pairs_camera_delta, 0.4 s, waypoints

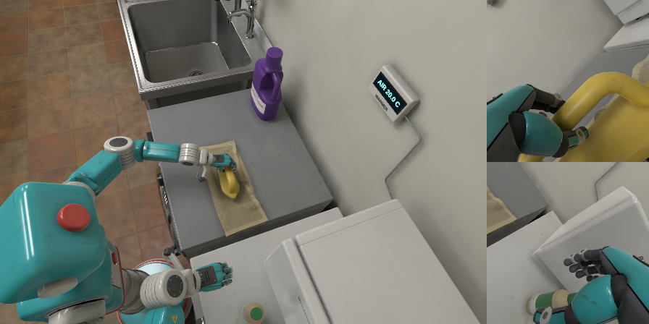R -68 255 614, 0 46 89, 94 -30 16, 50, tips 10 1 82, 14 61 83, 3 61 82, -8 61 80, -18 62 71. L -44 33 934, 36 53 76, -92 35 20, 9, tips 9 -20 82, 14 -40 83, 3 -39 83, -9 -34 80, -18 -39 72. Camera 906, 8 -48 -87

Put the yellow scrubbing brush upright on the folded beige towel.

R: position x=+0 y=+0 z=+0 grip=+1 thumb thumb_x=+0 thumb_y=+0 thumb_z=-1 index index_x=+0 index_y=+1 index_z=-1 middle middle_x=+0 middle_y=+0 middle_z=+0 little little_x=+0 little_y=+0 little_z=+0 | L: position x=+1 y=+1 z=+1 grip=+25 thumb thumb_x=+0 thumb_y=+16 thumb_z=+0 index index_x=+0 index_y=-18 index_z=+0 middle middle_x=+0 middle_y=-17 middle_z=+0 ring ring_x=-1 ring_y=-22 ring_z=+0 little little_x=-1 little_y=-16 little_z=+1
